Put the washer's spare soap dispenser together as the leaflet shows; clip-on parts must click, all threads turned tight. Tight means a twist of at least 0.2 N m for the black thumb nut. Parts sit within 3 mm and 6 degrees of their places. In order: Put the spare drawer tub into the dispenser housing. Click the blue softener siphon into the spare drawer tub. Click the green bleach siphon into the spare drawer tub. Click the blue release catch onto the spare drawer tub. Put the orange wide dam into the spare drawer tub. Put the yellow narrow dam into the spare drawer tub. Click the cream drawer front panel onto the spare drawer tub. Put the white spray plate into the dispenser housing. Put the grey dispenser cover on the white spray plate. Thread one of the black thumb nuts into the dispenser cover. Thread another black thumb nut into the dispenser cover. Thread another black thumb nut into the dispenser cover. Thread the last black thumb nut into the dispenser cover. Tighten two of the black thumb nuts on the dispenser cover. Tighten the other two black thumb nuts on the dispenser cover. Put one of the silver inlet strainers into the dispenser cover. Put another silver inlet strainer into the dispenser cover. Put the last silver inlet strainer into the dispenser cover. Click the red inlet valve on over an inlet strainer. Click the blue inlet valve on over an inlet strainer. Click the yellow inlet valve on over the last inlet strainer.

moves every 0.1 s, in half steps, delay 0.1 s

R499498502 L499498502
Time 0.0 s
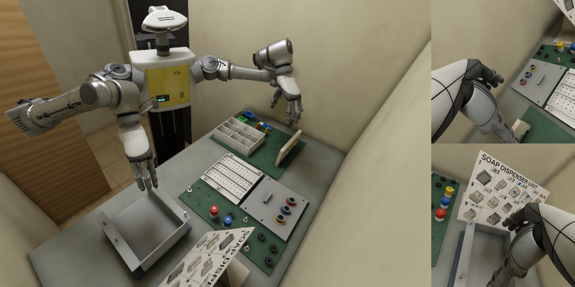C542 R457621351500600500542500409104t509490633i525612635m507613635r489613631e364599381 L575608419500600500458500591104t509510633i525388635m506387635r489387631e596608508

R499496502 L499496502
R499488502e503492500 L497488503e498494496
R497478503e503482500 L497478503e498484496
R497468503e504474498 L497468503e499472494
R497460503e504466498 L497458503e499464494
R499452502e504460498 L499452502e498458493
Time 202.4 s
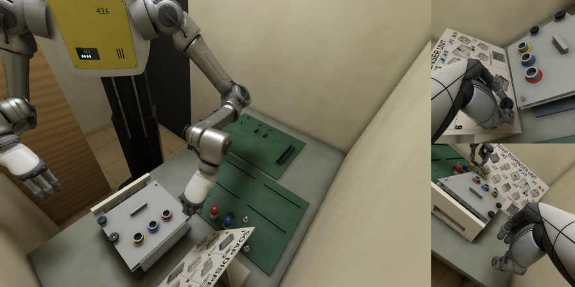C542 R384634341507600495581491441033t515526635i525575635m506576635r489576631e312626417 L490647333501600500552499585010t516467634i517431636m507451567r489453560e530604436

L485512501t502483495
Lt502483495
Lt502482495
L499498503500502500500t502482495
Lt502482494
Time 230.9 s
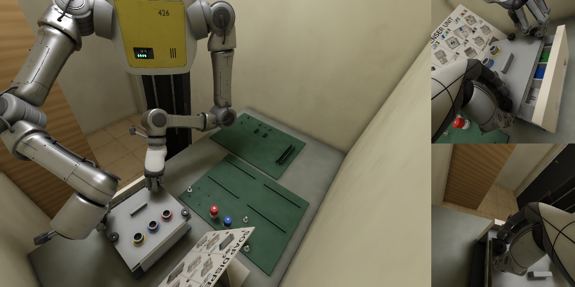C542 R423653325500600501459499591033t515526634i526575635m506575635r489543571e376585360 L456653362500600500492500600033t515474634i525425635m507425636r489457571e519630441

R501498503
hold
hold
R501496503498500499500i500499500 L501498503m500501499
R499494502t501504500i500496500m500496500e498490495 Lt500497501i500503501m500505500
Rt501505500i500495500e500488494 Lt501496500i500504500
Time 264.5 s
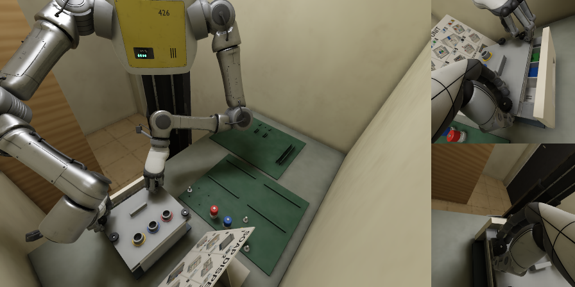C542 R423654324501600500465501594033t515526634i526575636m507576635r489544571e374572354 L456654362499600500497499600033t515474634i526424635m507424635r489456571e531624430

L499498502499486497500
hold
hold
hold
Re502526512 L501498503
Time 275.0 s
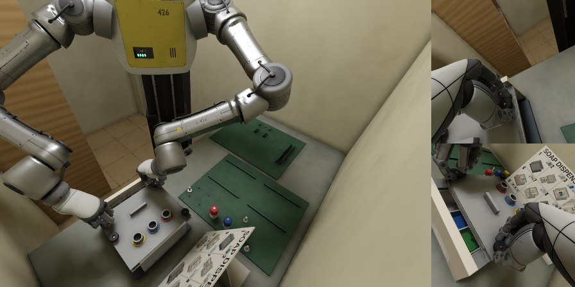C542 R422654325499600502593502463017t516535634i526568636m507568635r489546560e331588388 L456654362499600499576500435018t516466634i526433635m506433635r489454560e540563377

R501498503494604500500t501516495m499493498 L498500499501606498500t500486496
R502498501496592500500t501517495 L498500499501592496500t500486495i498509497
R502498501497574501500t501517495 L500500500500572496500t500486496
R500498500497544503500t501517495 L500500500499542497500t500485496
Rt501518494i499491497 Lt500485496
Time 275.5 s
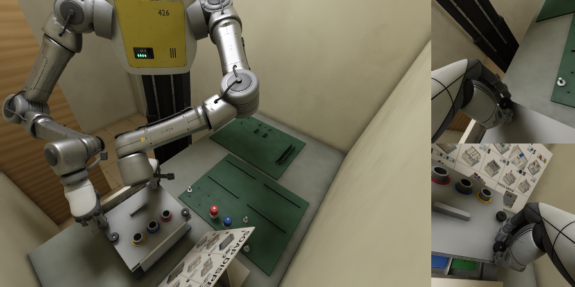C542 R422654325501600501538500408017t516534634i526567636m506568635r489546560e343611404 L456654362500600500507500400018t516467634i526433635m507433635r489454560e521564373

Rt501518495 L500498500498504499500t499485495m500508497
R500498500499500502500t501517495 Lt499485495
Rt501517495 Lt499485495
Rt501514496i498493498m500496498 Lt499488497i499507498m500507498
Rt500505498i499497499m500498499 Lt500496499i500503499m500503499
R500498500500496500500t500499500i500501500m500501500 L500500500500498500500t500501500i500499500m500499500
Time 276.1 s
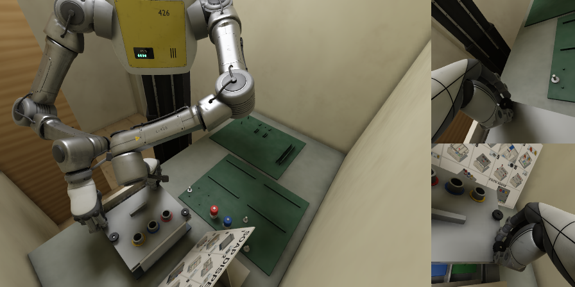C542 R422654325500600500535500406018t516534634i526568636m506568635r489546560e344611404 L456654362500600500503500400019t516467634i526433635m507433636r489454560e520564372

R500498500500474500500 L501500498500476500500e513498501
R500498500499446502500i500501500m500501500 L500500500498446499500t500501500m500499500
R502498501499416502500t500500499i500501500m500501500 L502500501498416499500t500501500i499500500
R502498501502396501500t500498500i500502500m500503500 L504500501500398500500t500503500i499498500m500498500e592500523
R500498500503390499500t499494500i500507500m500506500r500499503 L506500502499392502500t499505500i499494499m500492500r500501503
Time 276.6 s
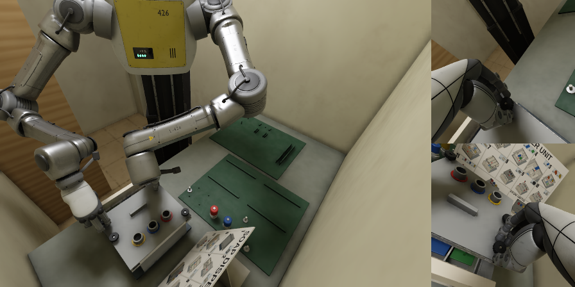C542 R422654325499600500580501440023t515531634i526569636m506570635r489546560e333594393 L456654362502600500555499417024t515470634i526428636m507431635r489454560e534563375

R496498499503394499500t499493500i499508500m500506500r500499506e494380401 L503500499497392503500t499505500i499495499m500492500r500502506
R494498498503402499500t499496499i499507499m501503500r500499506 L499500497497398503500t500502500i498496499m500493500r500503507
R496498499503410499500t500499500i499504499r500499506 L493500495499406504500i497496500m500496501r500501506e563504531
R499498497503412499500t500501500i500501500r500499505 L488500491499412504500i495495500r500501505e565562558
R499498497503408499500i500498500r500499504 L488502502501410503500i498499501m500502501r500500503e565618590
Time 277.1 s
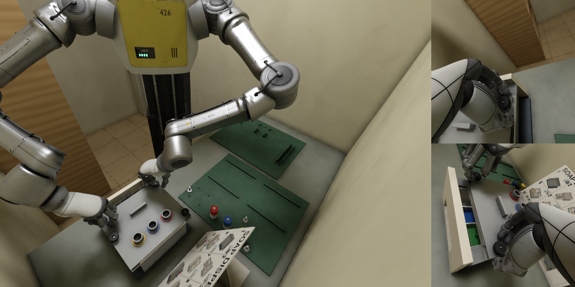C542 R422654324499600499597501522035t514525634i525578635m507575635r489544569e338575373 L457654362502600501599498489035t515473634i525423635m507422635r489456570e554565384

R503496503503404499500i500497501 L497500507497404503500i500502501m500502501
R506496507502398501500 L503500510495398502500
R506496507501392503500i501497500 L506502507496390500500i501502500m500501500
R505498504501386503500i501499500 L501502503496384500500m500501500
R504498501501384503500 L497500501496382499500
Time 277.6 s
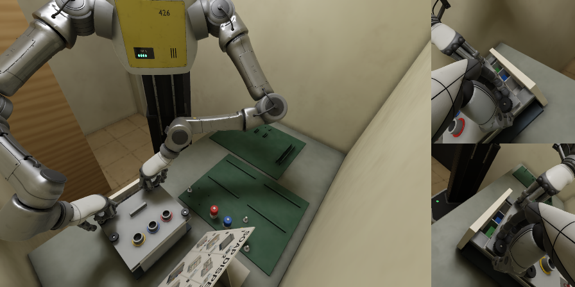C542 R422654324501600499539501592033t514526634i526574635m507575635r489544571e359574360 L456654362500600501567499574032t515473634i526426635m507425635r489457571e555604414

R503498503501394503500e592488463 L497500503496396499500e403598571
R501498503500414504500 L497500503496414499500i500499500
R501498503500444504500i499501500 L499500504497442497500
R503498503501474503500 L500500504499474497500
L501500503
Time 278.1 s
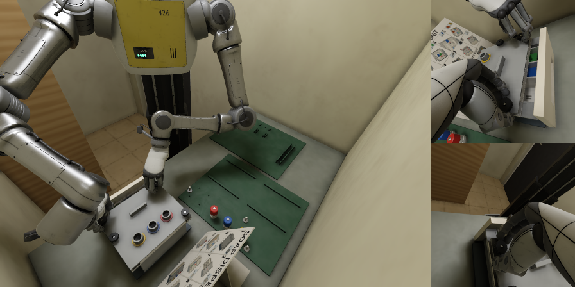C542 R422654324501600500477500597033t514526634i525575636m507575635r489544571e373572355 L456654362500600500509500600032t515473634i526425635m507425635r489457571e536620427

hold
hold
hold
hold
Re505526510
Re506552524 Lm500499500
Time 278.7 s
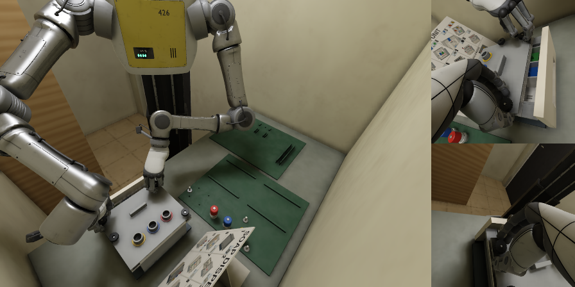C542 R423654324500600500476500597033t514526634i525576636m507575635r489544571e373574355 L456654362500600500509500600032t515473634i526425635m507425635r489457571e536621426

Re510564530
Re516562530
Re521556530
Re520538521
hold
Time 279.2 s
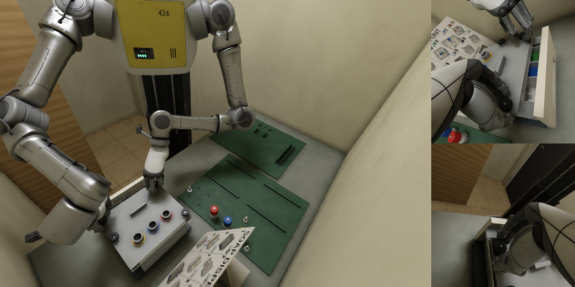C542 R423654324501600501476500597033t514526634i525576636m507575635r489544571e375588363 L456654362500600500509500600033t515473634i526425635m507424635r489457571e536621426

hold
R499498502
hold
Ri500499500 Lt500501500i500501500
R501496503t501504500i500496500m500496500 Lt500497500i500504500m500504500
R501496503497500501500t501505500i500494500m500495500e502492494 Lt501496500i500505500m500505500
R500496504i500494500m500495500e500490494 Li500505500m500505500
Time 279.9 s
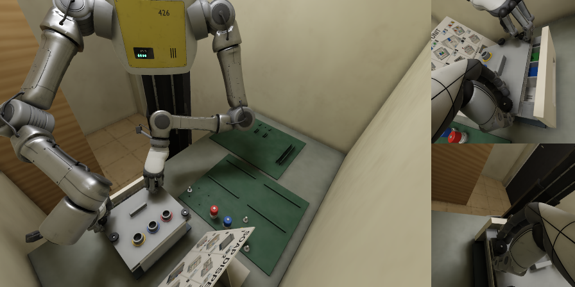C542 R423654324500600500476500597029t515528634i525573636m507573635r489544571e375588363 L456654362500600500509500600029t515472634i526427636m507427635r489457571e536620426

Rt501504500i500499500m500498500 Lt500497500i500505500m500505500
Rt501503500m500501500 Lt500497500i500505500m500505500
Rt501503500 Li500506500m500501500
Rt501504501 L500500504t500499500i500502499m500502499
Lt501483495i498508497m499509496r500500499
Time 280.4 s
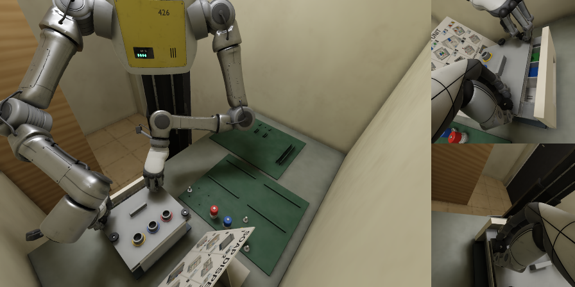C542 R422654325500600499476501597022t516534634i525572636m507572636r489544571e375588362 L456654362500600500509500600021t515469634i526432636m507431636r489457571e536620426

R501498503500516500500t500501499i500497499m500499499e497488492 L500500504500516500500t503469488i497516494m499516493r500500497
R501498503500540500500t501516494i499489497m499491497r500500498e479472487 L501500503500540500500t505462482i496521492m499520490
R499498502501566498500t503531486i498482494m499484493r500500497e459466490 L501500503500568500500t504463483r500500497e577446457
R497498501499588497500t505540480i497479492m499482492r500500497 L501500503500590500500t504463483i497521492m499520491r500500497
R497496501499602497500t505539481r500500497 L502500501502602501500t504463483r500500497
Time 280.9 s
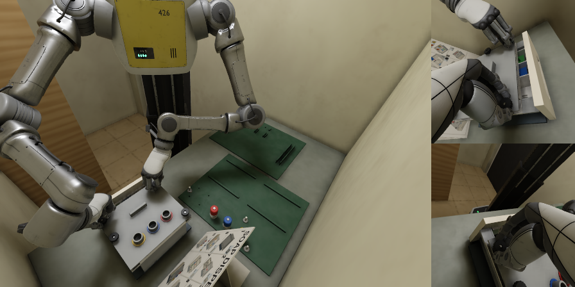C542 R422654324499600499520501598016t516537633i526569635m506568634r489544568e366583362 L456654362501600499552500586016t516466634i525434635m506434635r489456567e550610419

R499496504501604498500t504538481i496479492r500500497 L502500501502604501500t504462482r500499497
R499496504499604497500t504538481r500500497 L502500501502604501500t504462482m501518491r500499497e548356390
R499496504499604497500t504538481i496479492m500486494r500501497 L502500501502604501500t504462482i496518493r500499497
R499496504500600496500t504538481r500501497 L502500501504598501500t504461481r500499497
R499496504498590495500t504538481r500501497e444536571 L503500499504588501500t504461481e445342384
